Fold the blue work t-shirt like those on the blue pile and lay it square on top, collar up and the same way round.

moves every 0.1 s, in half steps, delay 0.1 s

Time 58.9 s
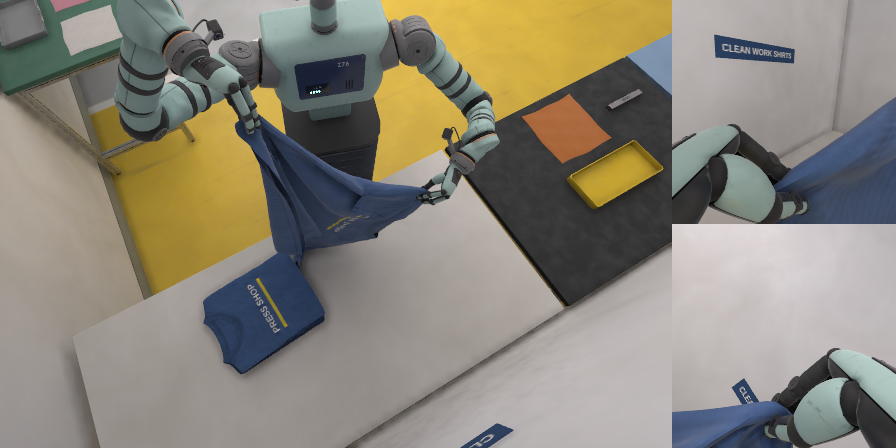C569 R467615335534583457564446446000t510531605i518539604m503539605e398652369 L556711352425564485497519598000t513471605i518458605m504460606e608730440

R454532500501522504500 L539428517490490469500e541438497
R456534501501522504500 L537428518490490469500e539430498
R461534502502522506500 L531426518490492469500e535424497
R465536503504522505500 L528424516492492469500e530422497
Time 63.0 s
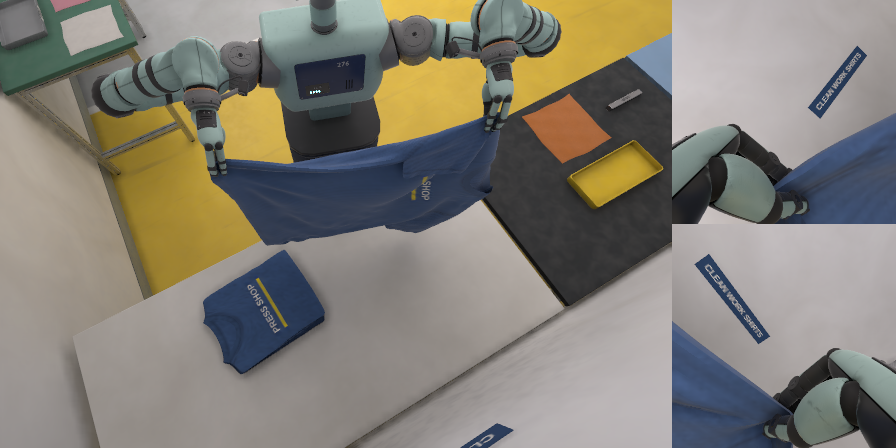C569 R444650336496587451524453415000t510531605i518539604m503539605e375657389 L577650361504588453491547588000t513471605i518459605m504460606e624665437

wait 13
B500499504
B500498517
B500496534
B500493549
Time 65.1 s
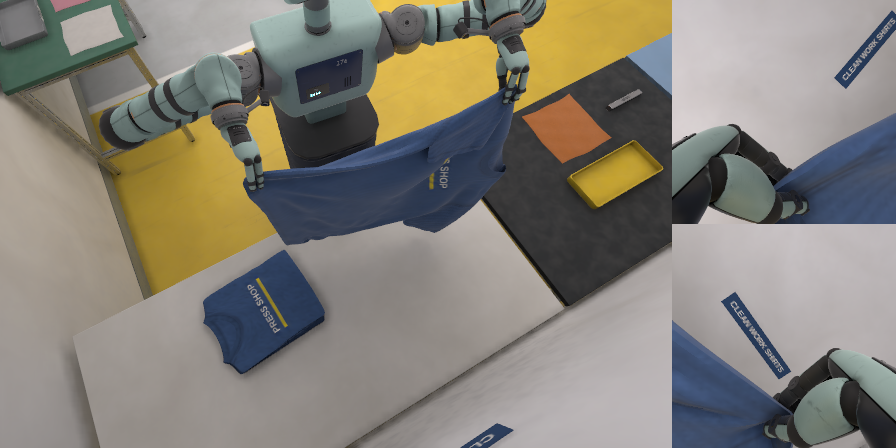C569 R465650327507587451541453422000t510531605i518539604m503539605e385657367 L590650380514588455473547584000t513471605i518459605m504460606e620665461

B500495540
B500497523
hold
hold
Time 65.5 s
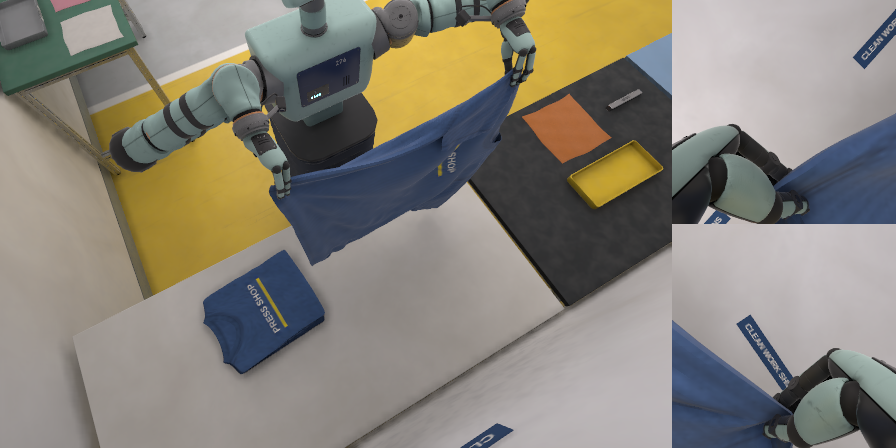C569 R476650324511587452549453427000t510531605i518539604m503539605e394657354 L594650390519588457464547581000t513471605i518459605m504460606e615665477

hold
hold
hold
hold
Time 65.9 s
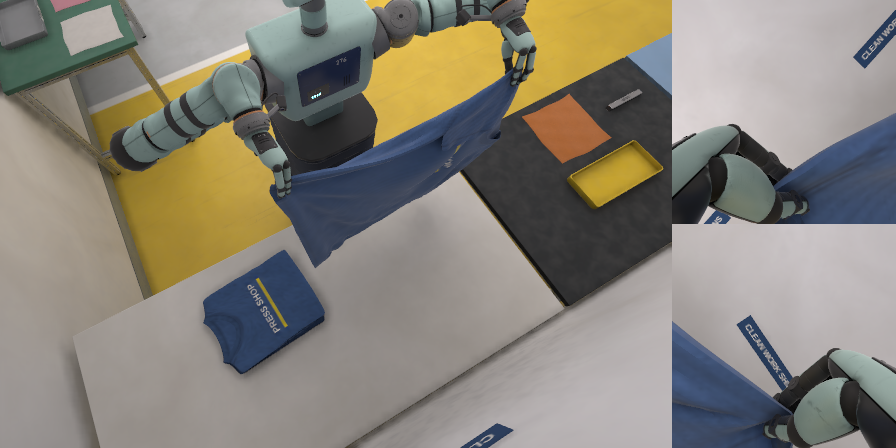C569 R476650325511587452549453427000t510531605i518539604m503539605e394657354 L594650390519588457464547581000t513471605i518459605m504460606e615665477

hold
hold
hold
hold
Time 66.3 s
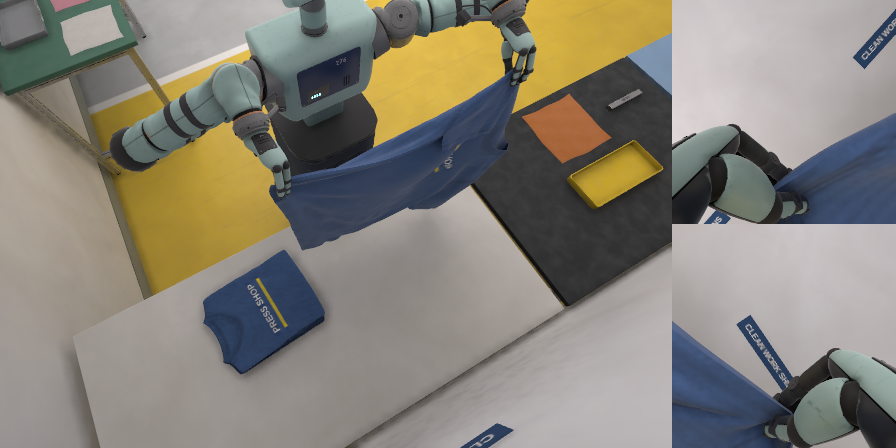C569 R476650325511587452549453427000t510531605i518539604m503539605e394657354 L594650390519588457465547581000t513471605i518459605m504460606e615665477

hold
hold
hold
hold
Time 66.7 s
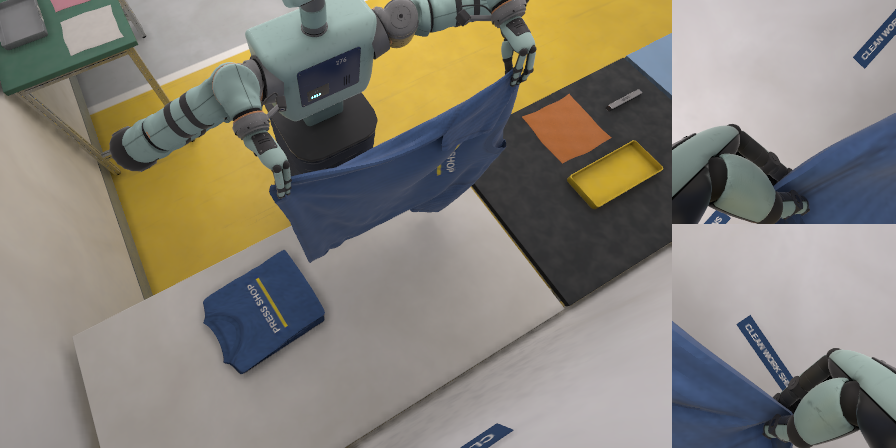C569 R476650325511587452549453427000t510531605i518539604m503539605e394657354 L594650390519588457465547581000t513471605i518459605m504460606e615665477

hold
hold
hold
hold
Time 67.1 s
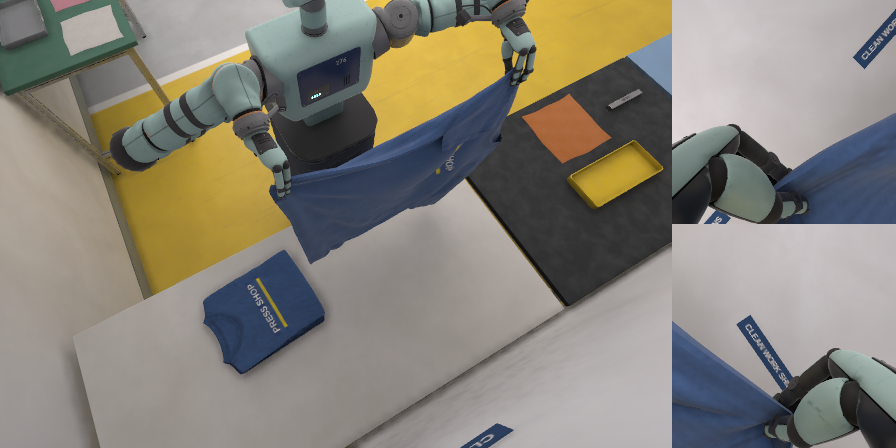C569 R476650325511587452549453427000t510531605i518539604m503539605e394657354 L594650390519588457465547581000t513471605i518459605m504460606e615665477

hold
hold
hold
hold
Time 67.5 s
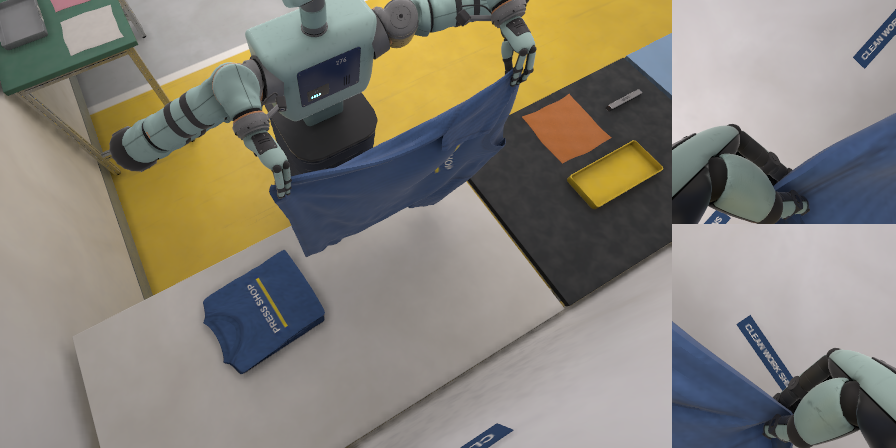C569 R476650325511587452549453427000t510531605i518539604m503539605e394657354 L594650390519588457465547581000t513471605i518459605m504460606e615665477

hold
hold
hold
hold
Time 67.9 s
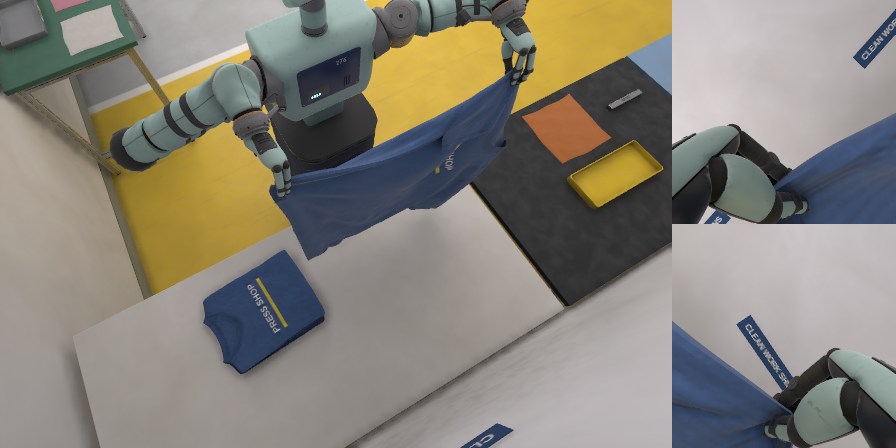C569 R476650325511587452549453427000t510531605i518539604m503539605e394657354 L594650390519588457465547581000t513471605i518459605m504460606e615665477

hold
hold
hold
hold
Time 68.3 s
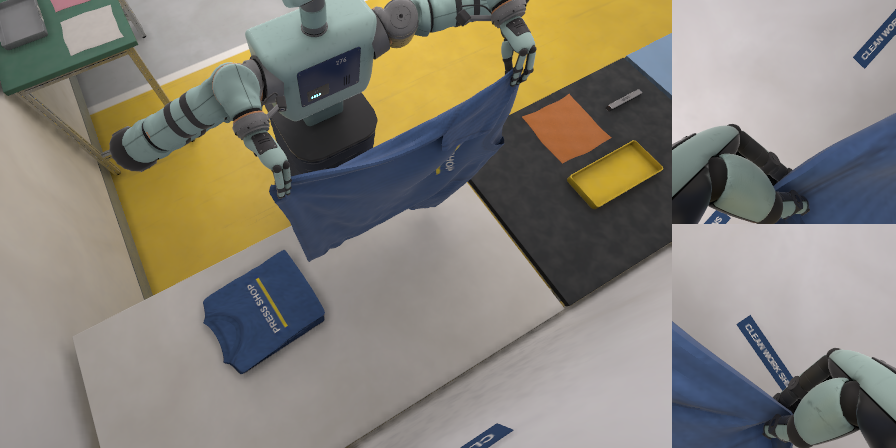C569 R476650325511587452549453427000t510531605i518539604m503539605e394657354 L594650390519588457465547581000t513471605i518459605m504460606e615665477

hold
hold
hold
hold
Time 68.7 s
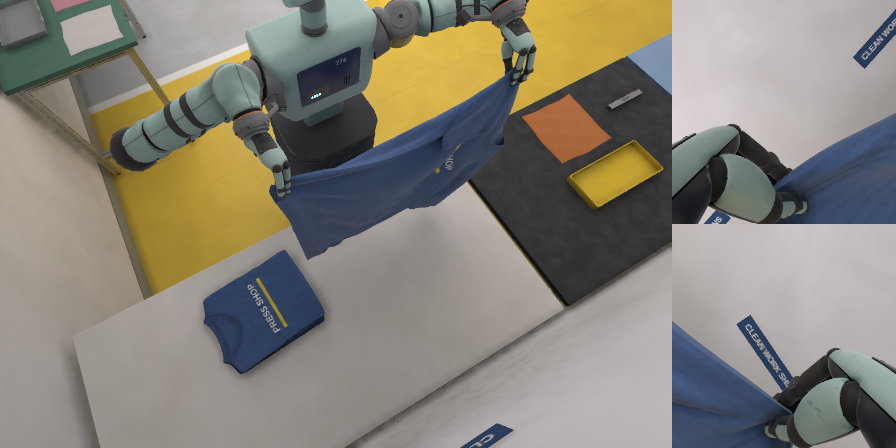C569 R476650325511587452549453427000t510531605i518539604m503539605e394657354 L594650390519588457465547581000t513471605i518459605m504460606e615665477

hold
hold
hold
R493496511 L493496511
R487496519500498500500 L487496519500502500500
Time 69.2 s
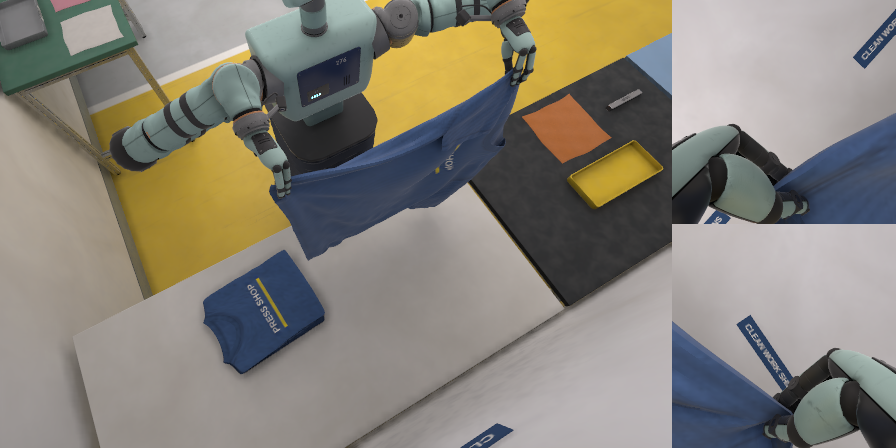C569 R476650325511587452549453427000t510531605i518539604m503539605e394657354 L594650390519588457465547581000t513471605i518459605m504460606e615665477

R482496529500496500500 L484496528500504500500
R477496534500494500500 L480496536500506500500
R475496539500494500500 L477494539500506500500
R473496540500494500500 L475494539500506500500e490496535
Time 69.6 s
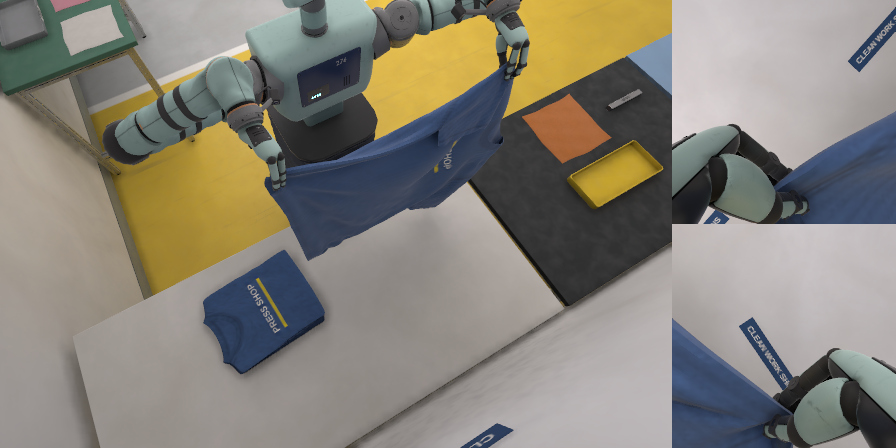C569 R473650330513587452551453428000t510531605i518539604m503539605e389656359 L591650395518588456467547582000t513471605i518459605m504460606e614663483

R473496540502494499500 L473496542500506500500e493504530
R473496540502492499500 L475498541500508500500
R475496539500492500500 L477496541500508500500
R475496541501494502500 L477496541502506499500
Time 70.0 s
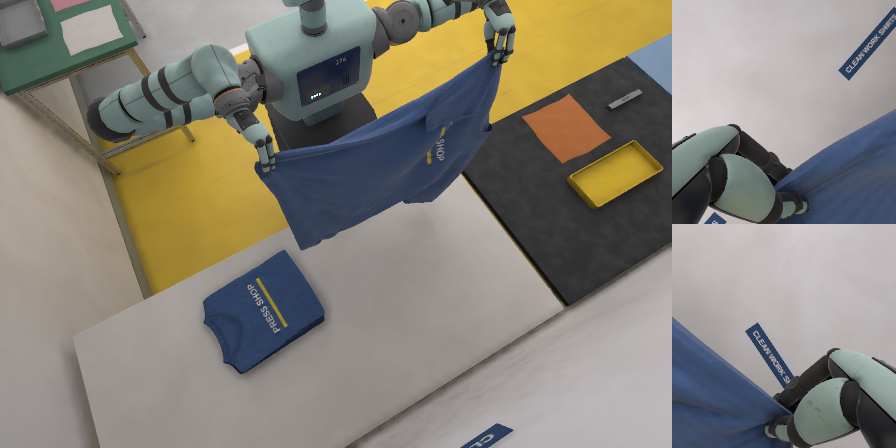C569 R468650337515587453554453430000t510531605i518539604m503539605e379652372 L586650402516588455470548583000t513471605i518459605m504460606e612664490

R476494543501494502500 L475496541502506499500
R475494539500494500500 L475496541501506502500
R474496538501492497500 L475496539501506502500
R474496536501492497500 L476496537502506499500
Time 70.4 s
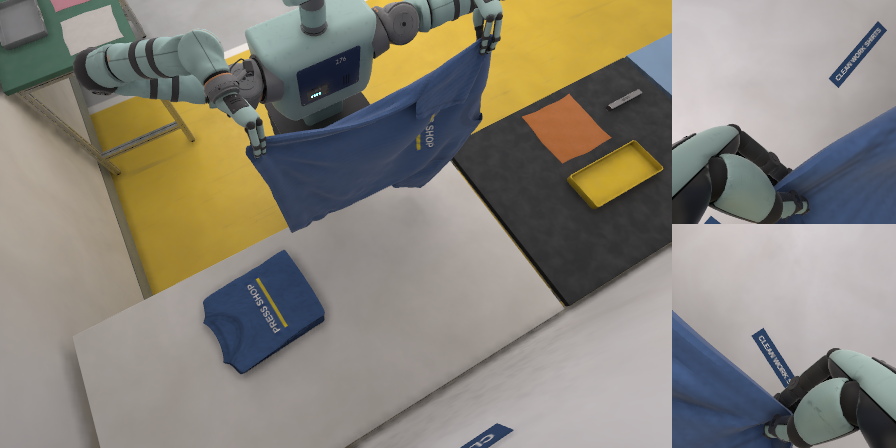C569 R462650348517587453558453433000t510531605i518539604m503539605e372646396 L581650413513588454475548584000t513471605i518459605m504460606e612668492

R472498536500494500500 L475496535502506499500
R474496536501494502500 L474496538501508502500
R474496538503494501500e484534530 L477496539500508500500
R475496539501494502500e485538526 L477496539502506499500
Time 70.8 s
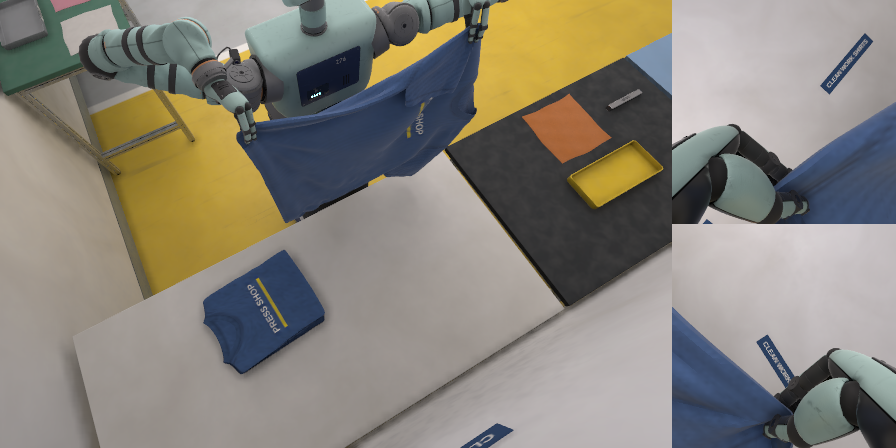C569 R457649356520587454561453436000t510531605i518539604m503539605e368650410 L575650421511588454479547586000t513471605i518459605m504460606e612670493

R474498538501494502500e492530549 L476496537503506501500
R475498535502494499500e498524568 L476496537501506502500
R477496534502494499500e496528547 L478496536500506500500
R479494532501494502500e493532511 L481496531502506499500
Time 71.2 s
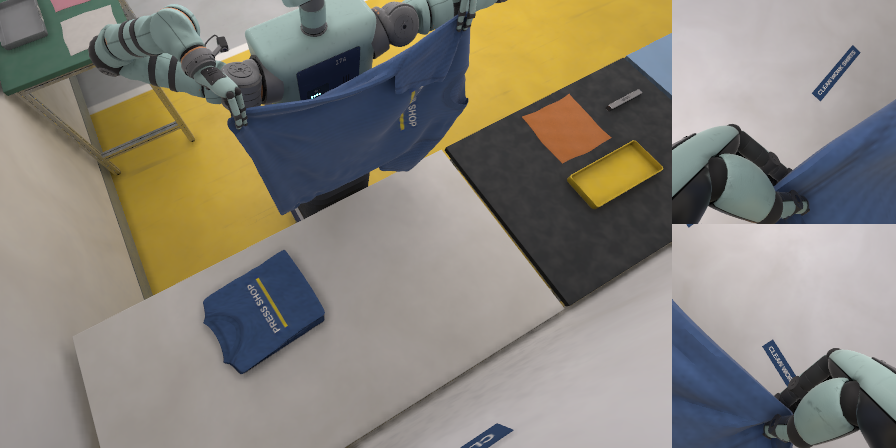C569 R451649365522587456564453439000t510531605i518539604m503539605e366658421 L570649430509588453483547586000t513471605i518459605m504460606e612671494

R483496524501496502500e491530499 L484496524
R488498514502496499500e494524494 L488498514502504499500
R495498506e498510492
R499498498501500502500 L500498500
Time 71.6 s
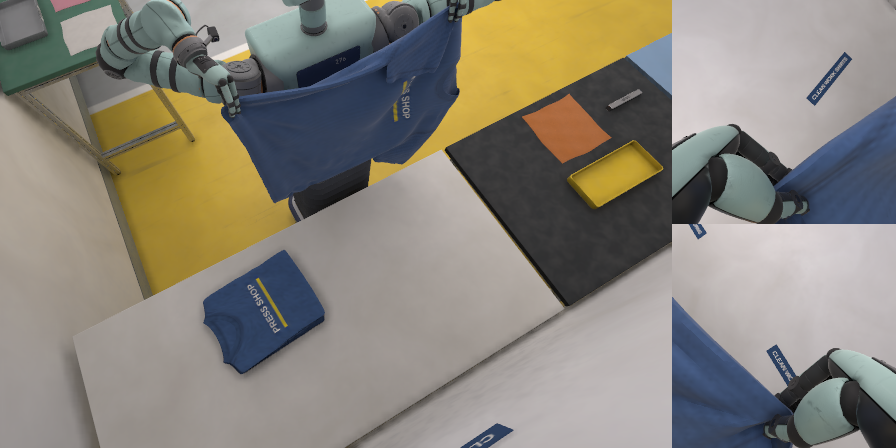C569 R447649371524587457566453442000t510531605i518539604m503539605e365664422 L566649436508588453487547587000t513471605i518459605m504460606e612671495

L502498499501500502500
hold
hold
hold
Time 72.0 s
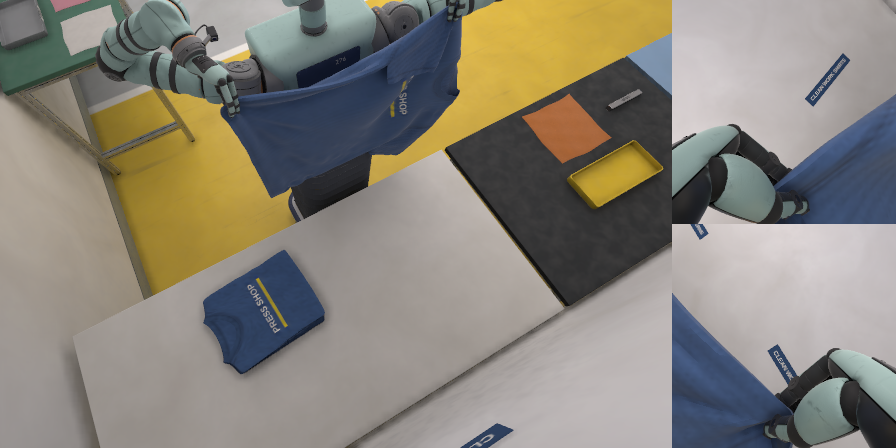C569 R447649371523587457566453441000t510531605i518539604m503539605e365664422 L566649436507588454487547587000t513471605i518459605m504460606e612671495

L501496496
R501498496
L501498496
hold
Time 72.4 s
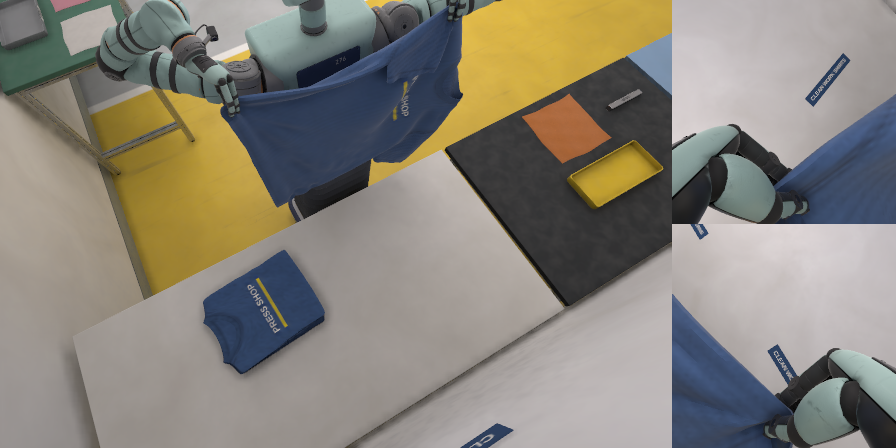C569 R447649371523587457566453441000t510531605i518539604m503539605e365664421 L566649436507588454487547587000t513471605i518459605m504460606e612671495

hold
hold
hold
hold
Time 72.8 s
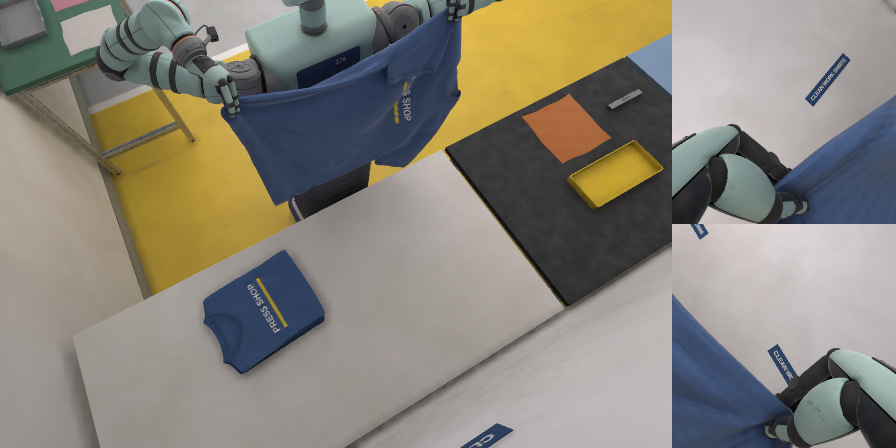C569 R447649371523587457566453441000t510531605i518539604m503539605e365664421 L566649436507588454487547587000t513471605i518459605m504460606e612671495

hold
hold
hold
hold
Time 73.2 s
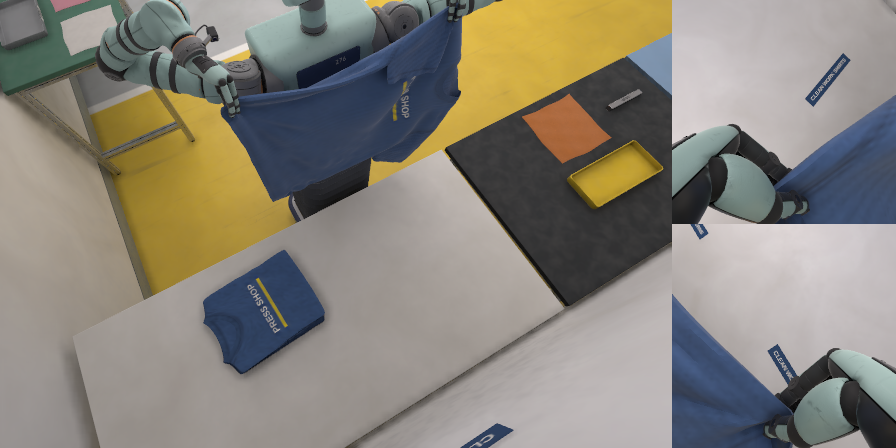C569 R447649371523587457566453441000t510531605i518539604m503539605e365664421 L566649436507588454487547587000t513471605i518459605m504460606e612671495

hold
hold
hold
hold
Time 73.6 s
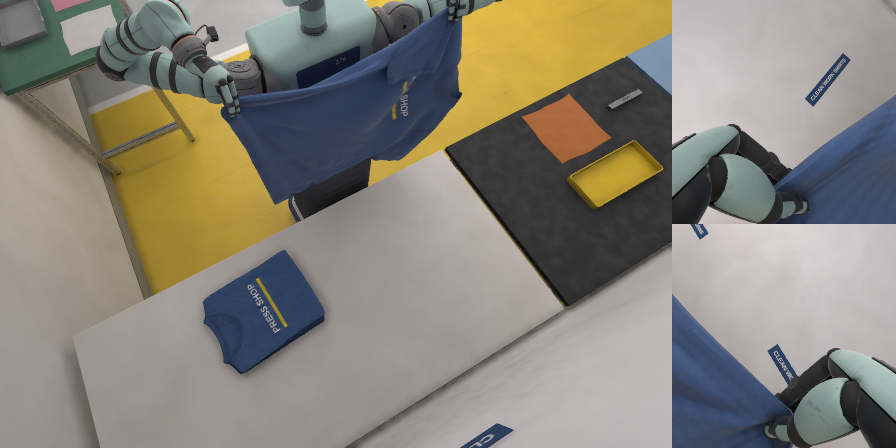C569 R447649371523587457566453441000t510531605i518539604m503539605e365664421 L566649436507588454487547587000t513471605i518459605m504460606e612671495

hold
hold
hold
hold
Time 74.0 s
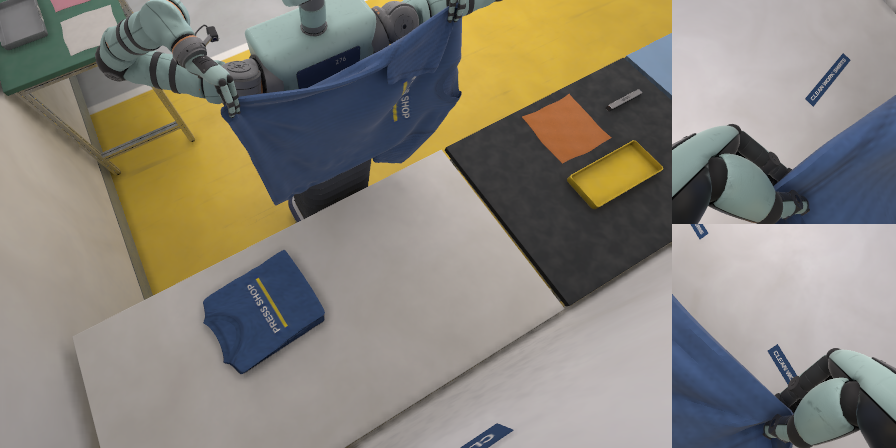C569 R447649371523587457566453441000t510531605i518539604m503539605e365664421 L566649436507588454487547587000t513471605i518459605m504460606e612671495

hold
hold
hold
hold
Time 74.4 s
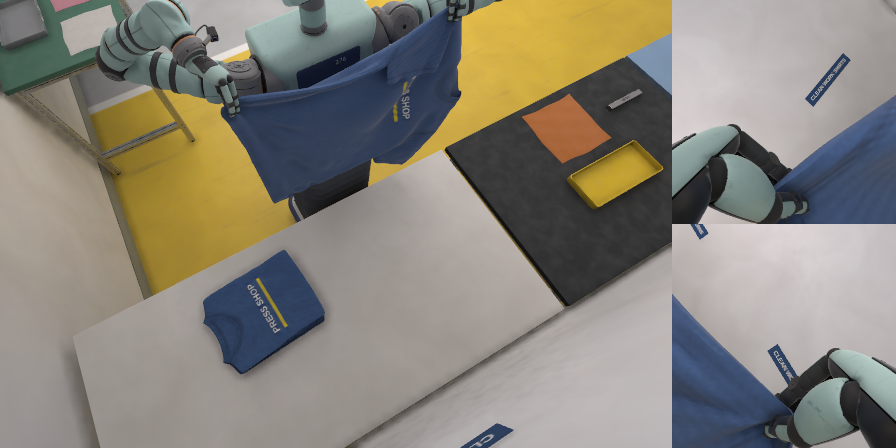C569 R447649371523587457566453441000t510531605i518539604m503539605e365664421 L566649436507588454487547587000t513471605i518459605m504460606e612671495

hold
hold
hold
hold
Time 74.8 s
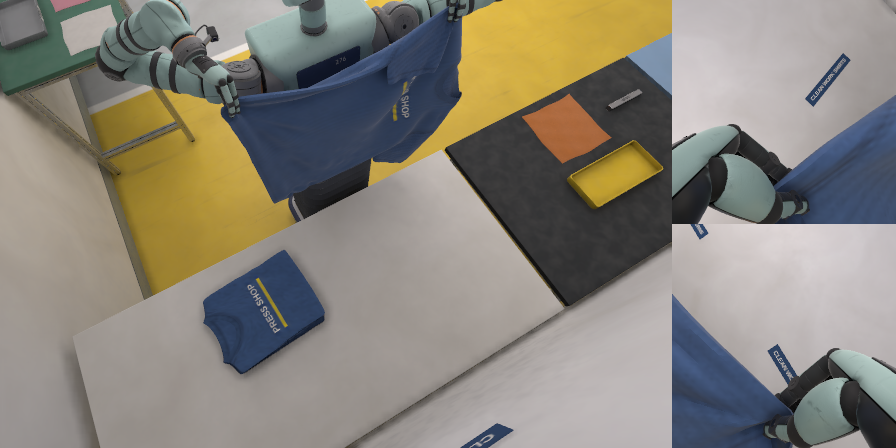C569 R447649371523587457566453441000t510531605i518539604m503539605e365664421 L566649436507588454487547587000t513471605i518459605m504460606e612671495

hold
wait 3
R501500497
R501508497e501512502 L499508498e497510509
R501522497e502526499 L501522497e493524519
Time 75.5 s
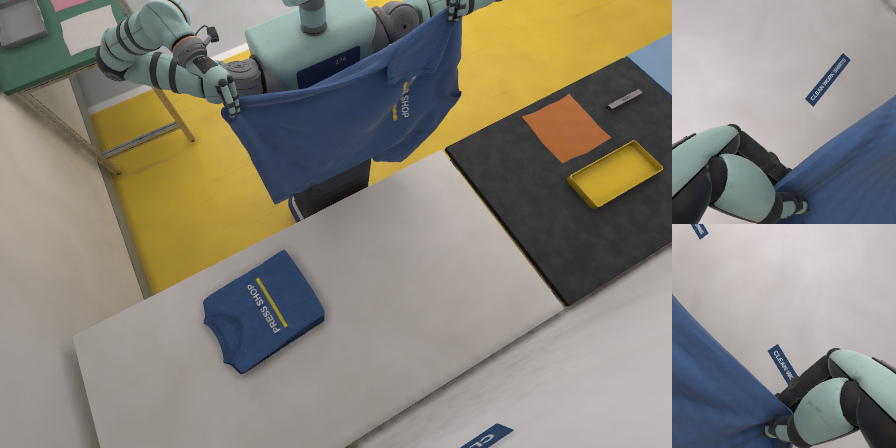C569 R447649371523587457566453441000t510531605i518539604m503539605e365664421 L566649436507588454487547587000t513471605i518459605m504460606e612671495

R501536497e502542493 L501534497e491536519
R501544497e501552491 L501542497e494544514
R501554497e501560491 L501552497e499552509
R501550496e503554497 L501548497e499548504
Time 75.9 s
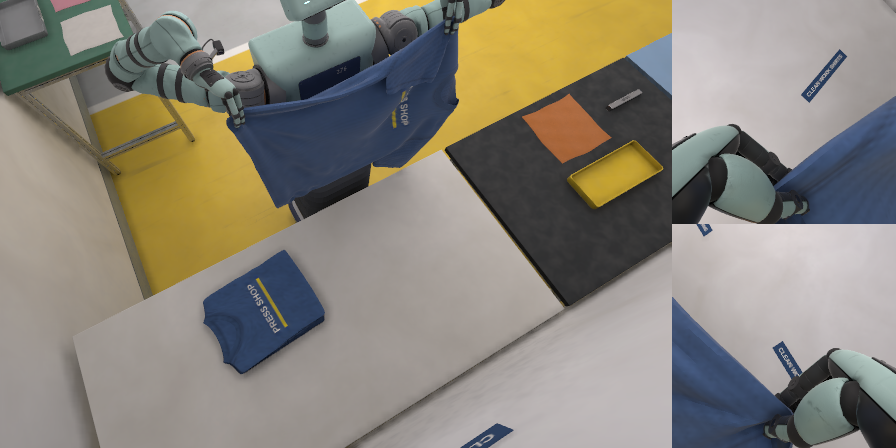C569 R448659371523587457566453442000t510531605i518539604m503539605e365673421 L567659435507588454487547587000t513471605i518459605m504460606e611679499

R501544496e503550497 L501544497e499544503
R499538498e503552482 L501538497e500540500
R500540500e502552479 L499538498e500540500
R499542498e503552482 L499540498e501542497
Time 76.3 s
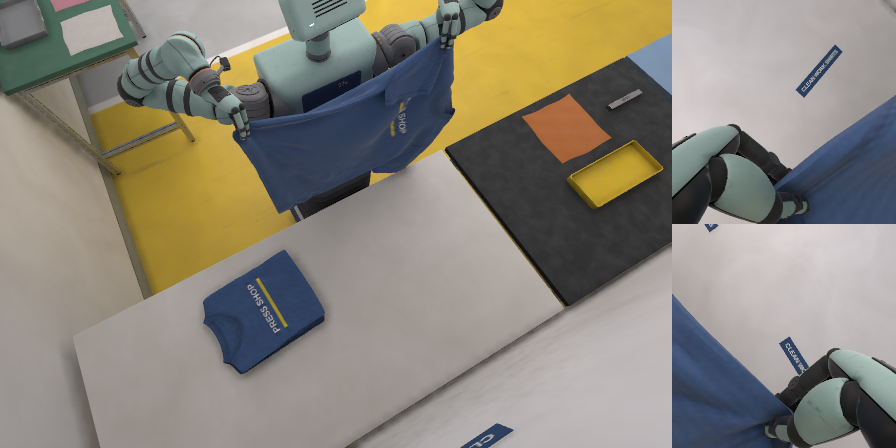C569 R448670370523587457566453441000t510531605i518539604m503539605e366685419 L567669435507588454487547587000t513471605i518459605m504460606e611690499

R499540498e504550486 L499540498e501542497
R500536500e503548484 L500536500e501538497
R500534500e503546484 L500534500e503536495
R500532500e503544484 L500532500e503534495
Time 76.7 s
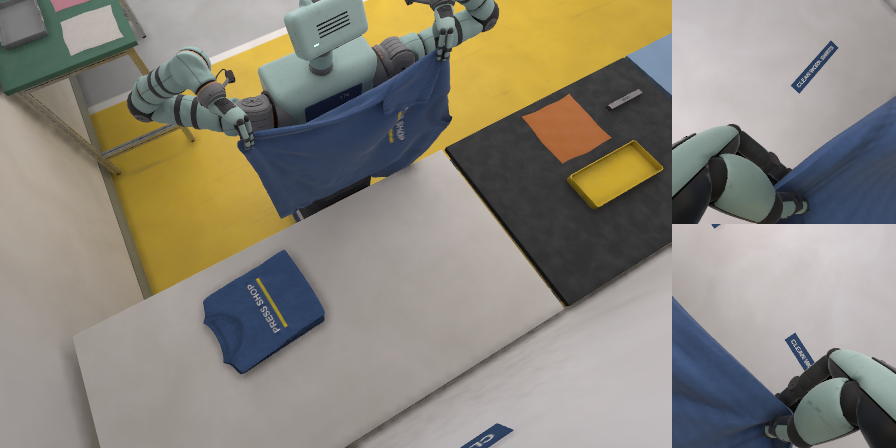C569 R448679370523587457566453441000t510531605i518539604m503539605e366697415 L567679435507588454487547587000t513471605i518459605m504460606e611699499

R498528501e505542484 L500528500e501530497
R499518503e505532484 L499518503e499522498
R499504503 L497504503
R498498501
